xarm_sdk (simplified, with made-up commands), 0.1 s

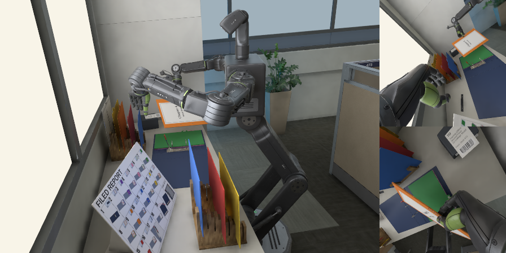R 394 -380 222, -34 85 -40, 38 -26 -89, 0, tips 15 36 124, 20 48 124, 5 48 122, -13 47 120, -27 49 109. L 441 273 392, 9 -23 -97, -34 91 -25, 29, tips 15 -25 124, 21 -69 125, 4 -69 125, -12 -70 122, -27 -72 109. Base. Camera 140 1394 775, 10 -92 -38, -99 -8 -7
right.set_servo_cartesian([394.0, -380.1, 221.8, -114.1, -13.4, 27.6])
right.set_gripper_position(0)
right.move_thumb(14.5, 36.2, 123.9)
right.move_index(20.1, 48.2, 123.8)
right.move_middle(4.6, 48.2, 122.2)
right.move_ring(-12.5, 47.0, 120.3)
right.move_little(-27.3, 48.7, 108.6)
left.set_servo_cartesian([441.2, 272.7, 392.0, -165.6, 0.2, -159.7])
left.set_gripper_position(259)
left.move_thumb(14.8, -24.7, 124.5)
left.move_index(21.0, -69.0, 125.4)
left.move_middle(4.1, -69.1, 125.2)
left.move_ring(-12.4, -69.6, 121.7)
left.move_little(-27.3, -71.6, 109.3)
base.move(0.0, 0.0, 0.0)

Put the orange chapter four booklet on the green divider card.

right.set_servo_cartesian([399.5, -370.2, 183.9, -105.2, -11.9, 20.1])
right.move_thumb(17.3, 72.0, 105.5)
right.move_index(19.2, 26.8, 111.6)
right.move_middle(4.7, 44.1, 119.9)
right.move_ring(-12.0, 44.9, 119.3)
right.move_little(-26.9, 48.8, 107.9)
left.set_servo_cartesian([440.8, 273.1, 392.1, -165.5, 0.2, -159.7])
left.set_gripper_position(256)
left.move_thumb(14.8, -24.8, 124.5)
left.move_index(20.9, -68.1, 125.6)
left.move_middle(4.1, -69.4, 125.2)
left.move_ring(-12.4, -70.3, 121.7)
left.move_little(-27.2, -71.4, 109.3)
base.move(0.0, -0.1, 0.0)
